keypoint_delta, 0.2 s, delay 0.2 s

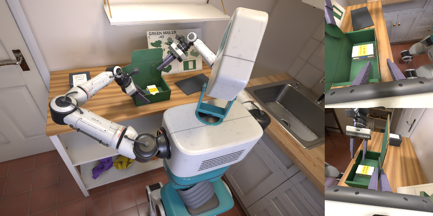R 36 611 950, -70 65 -29, -39 0 92, 7. L -33 707 776, 57 79 24, 38 0 -93, 60. Base. Camera 767, 7 71 70, 100 -9 0

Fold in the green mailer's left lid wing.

R500500500498500505502500496 L438440494508494513497495509 B500500500
